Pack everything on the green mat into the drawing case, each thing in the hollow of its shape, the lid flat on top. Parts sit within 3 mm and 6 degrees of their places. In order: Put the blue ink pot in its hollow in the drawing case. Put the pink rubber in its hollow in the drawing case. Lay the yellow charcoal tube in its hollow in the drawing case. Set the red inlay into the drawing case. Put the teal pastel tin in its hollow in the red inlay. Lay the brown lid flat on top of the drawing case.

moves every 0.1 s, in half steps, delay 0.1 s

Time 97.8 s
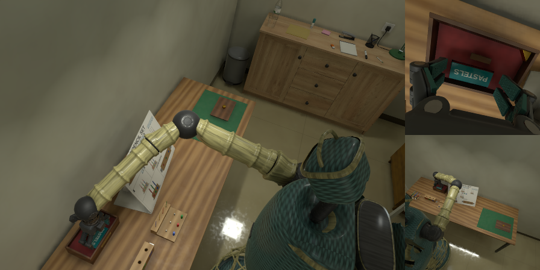C548 R432807371500600501535499594103e515707447

R566430513
R589450520500502506497
R599466530500502508500
R601474534499502510500
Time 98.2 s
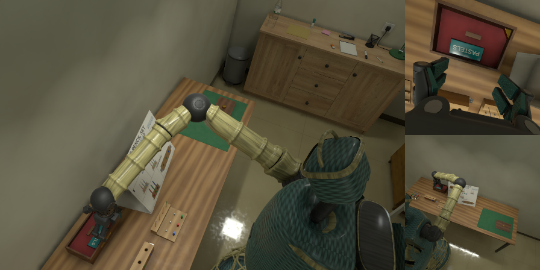C548 R449795376494600502536501593099e525692460

R600478541498502511497e561454576
R595482550499502513495e565456574
R590486561498502514500
R583490569499502516500
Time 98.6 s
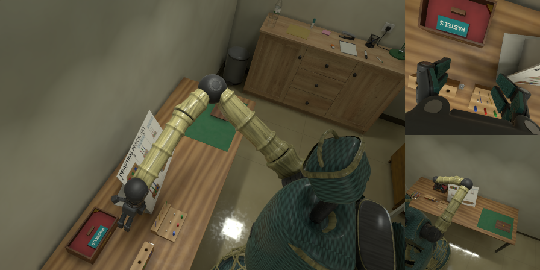C548 R470791387483599501537506593094e540681476

R574494579501502517497
R567496587501502517495
R559500593501502517500
R554502596502502515497e590504580
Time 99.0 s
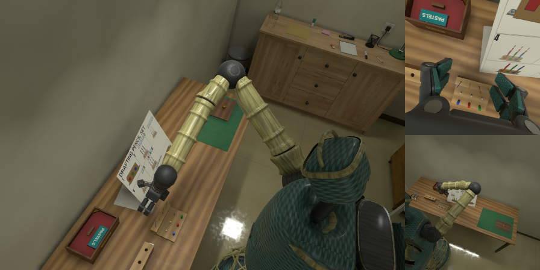C548 R486790405469595501537511592089e560676494

R550502598503504511500e588512573
R547504598506504508497e589514569
R543504600509504505500
R544506601509506502497
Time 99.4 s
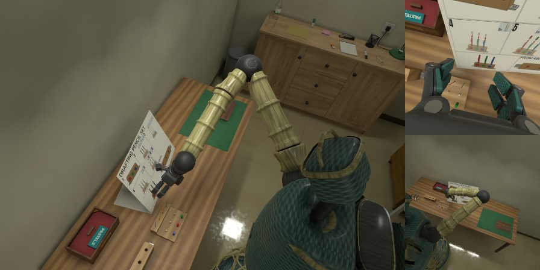C548 R496790427462592505539511592083e580679510

R543506602508506500500
R543508602508506497497
R544508601507506495500
R544506601510506495497
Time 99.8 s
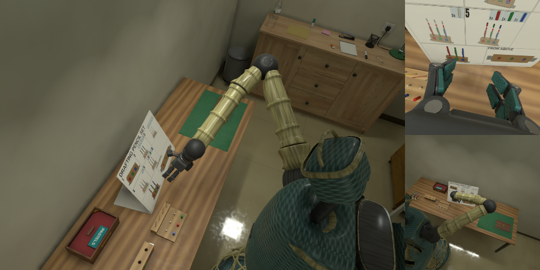C548 R506792450463592511542506590077e602684521

R546506602510506495500
R545506599508508497497e598540537
R547506601510508495500e598548534
R548506602508506494497e598550526
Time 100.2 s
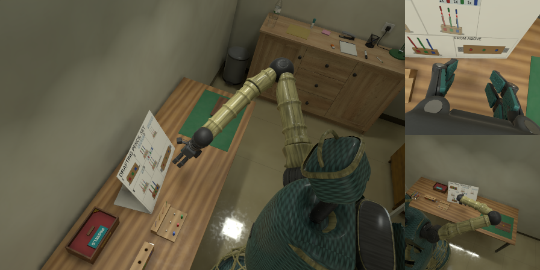C548 R517793472466592518546500589070e624693529

R550506601508506494500
R550506601510508495497
R550506601508508497500
R550506601507508495497
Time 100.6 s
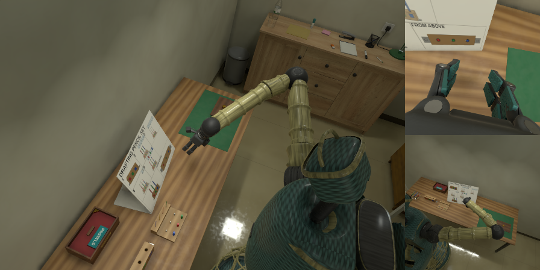C548 R528795494469592523550495586064e648708533

R548506596508508494500
R545506591507506495497
R540506584504506496500
R542508583504506496500e566628486
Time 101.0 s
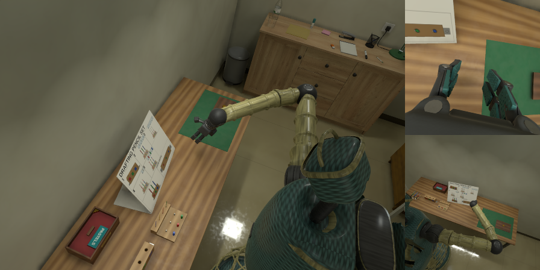C548 R538796513472592527553492584058e668735533

R542508585e560610478
R546508592503504497500e559594473
R550506598501504499495
R550506601500504500500
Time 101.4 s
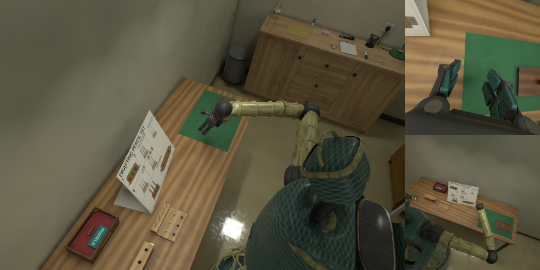C548 R547798533473592528555491583053e682759527

R548508602499502501500
R548508602497502503500
R548508602497502503495
R548506602499500504500
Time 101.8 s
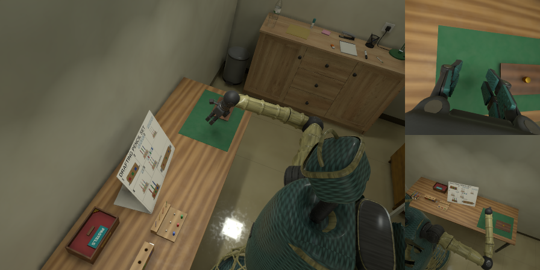C548 R558800555471592525556495583048e690772519

R547504601498500506500
R547502601500502506500e513530482
R547500601500502506497e509524487
R548500599e504514493
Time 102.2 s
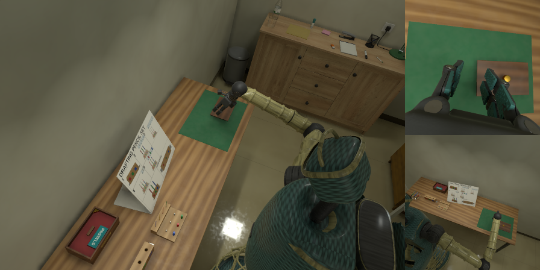C548 R568802577467591524557499582045e694779515

R548498596503502503500e503504497
R547500595503502503500e500498500
R540506581
R525516547
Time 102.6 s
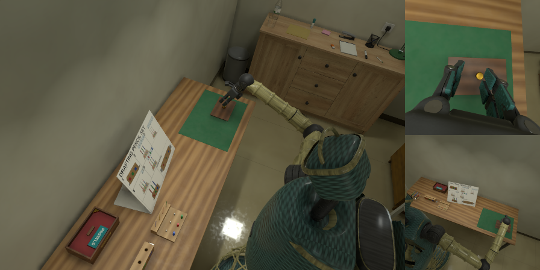C548 R578803598465591524557501582045e694779515

R511520515
R500510497
hold
R495492488
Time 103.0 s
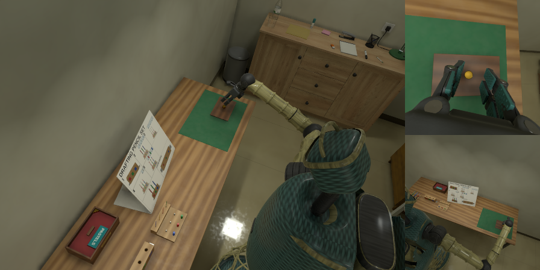C548 R580808602465591524557500582045e694779515

hold
hold
R497492492
hold
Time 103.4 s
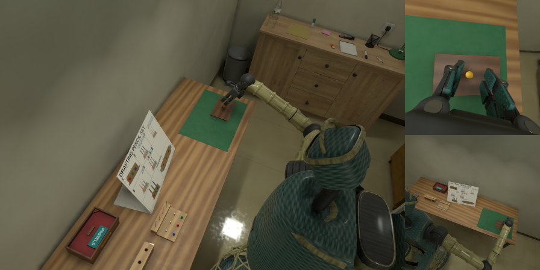C548 R580807601465590525557499582045e695779515

hold
hold
hold
hold
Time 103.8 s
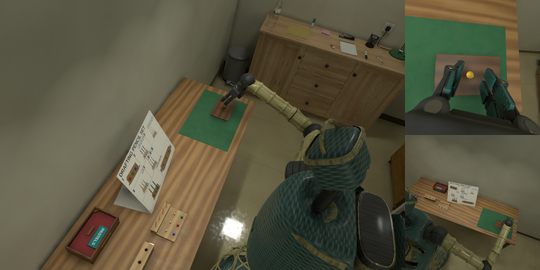C548 R580806601465590525557499582045e695779515

hold
R499504499
R499506499
R499504499
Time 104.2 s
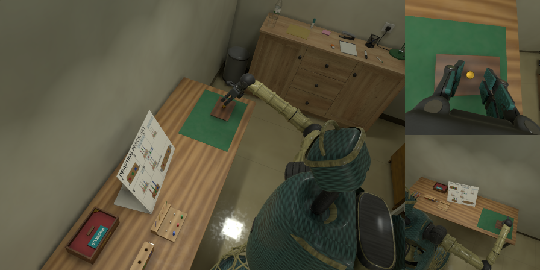C548 R580807601465590525557499582045e695779515

hold
hold
R493518502
R489536506
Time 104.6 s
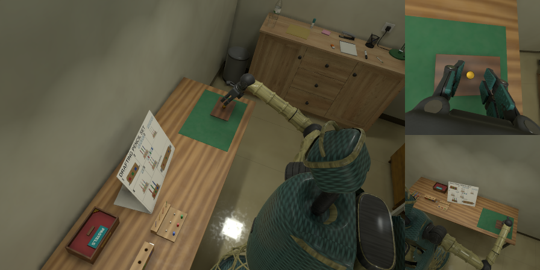C548 R579808601465590525557499582045e694779515

R486550509
R486552509499500499500
R490544505
R497532500
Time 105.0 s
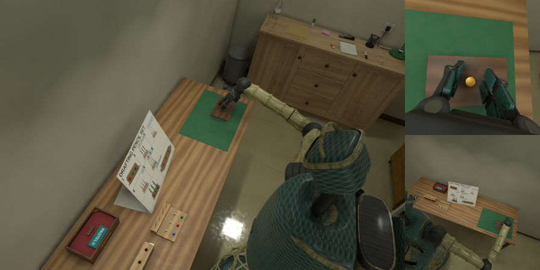C548 R577818603466591524557499582045e693778516

R500518497e493514499
Re492512500
R498504496
R498504496500498500469
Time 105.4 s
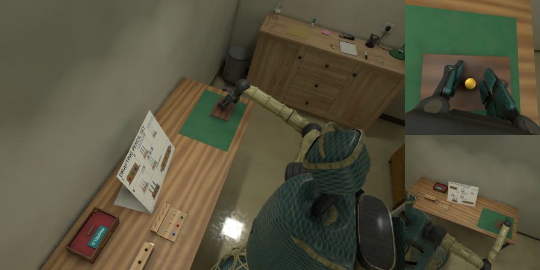C548 R577820603466591524557500582045e692780516

hold
hold
hold
hold
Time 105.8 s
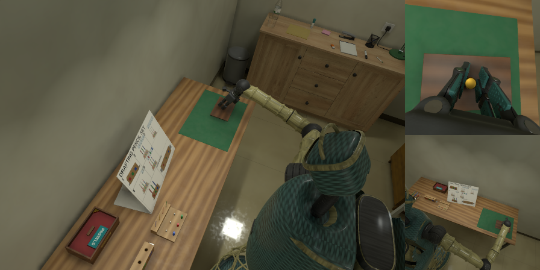C548 R576820603466591524557500582023e692780516

hold
hold
hold
R495484488
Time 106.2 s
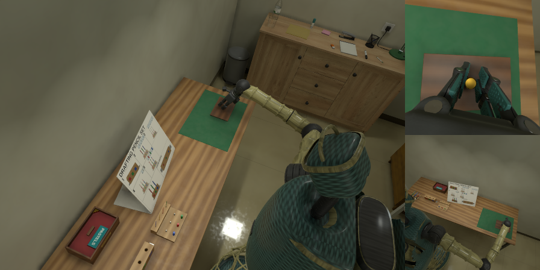C548 R576820603466591524557500582023e692780516

R487466472
R473460443
R461464414501500499500
R456472399503502497500
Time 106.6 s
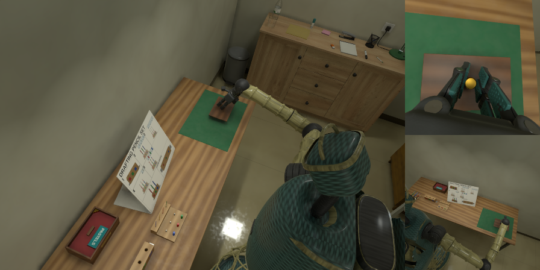C548 R571814592466591525557499582023e693779516

R453476394e497502500
R451480392503500497500e492502503
R451480392503502497500
R453482394503502497500
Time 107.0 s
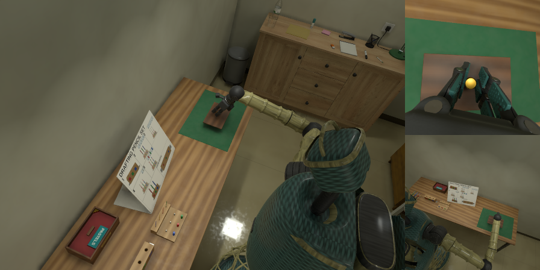C548 R562810570468591527559496581023e692777517

R453482396504502496500
R454482398502502494500
R455484401501500496500e474472520
R456484402500500497500
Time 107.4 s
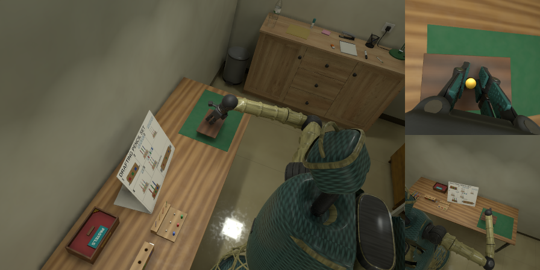C548 R552806547472591531560491580023e686768523

R456484402
R456486405499500499500
R456486408
R457486410494498500500
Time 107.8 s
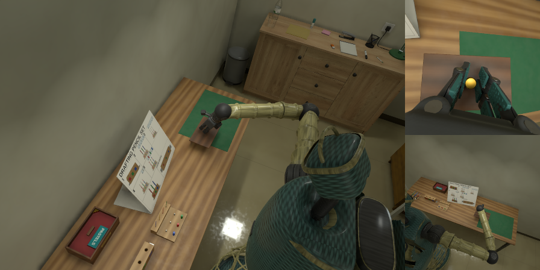C548 R542802525473591532560490579023e675748530

R460488416493496502500
R461490417492496503500
R460490416492496503500
R454484408492496503500
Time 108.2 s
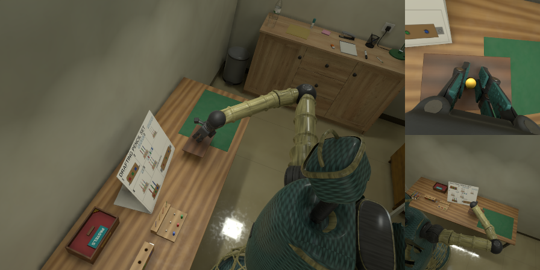C548 R533800506471592527559494581023e659720534

R450482399492496503500
R450482397492496506500
R450484397492496506500
R453486399490496505500e406444483
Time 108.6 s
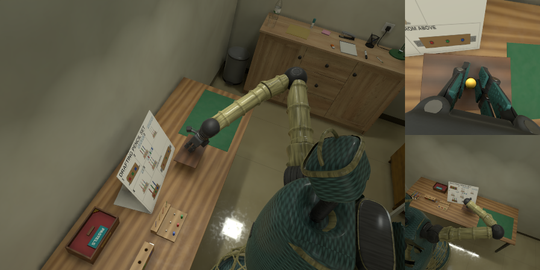C548 R523797484468592522557500582023e636700532

R453486402490496505500e405452480
R453486402490494505500e407456476
R456484399492494503500e406460470
R459482396492496503500
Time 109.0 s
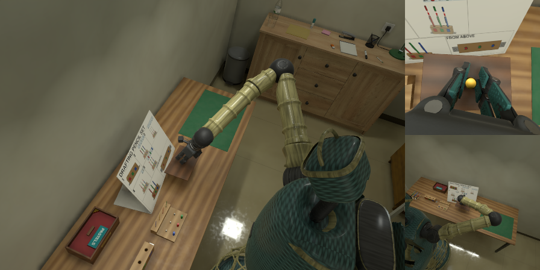C548 R513794463465592515555507584023e614689526

R461484396492496503500
R464484396490496505500
R466482394489496503500
R468480394490496502500
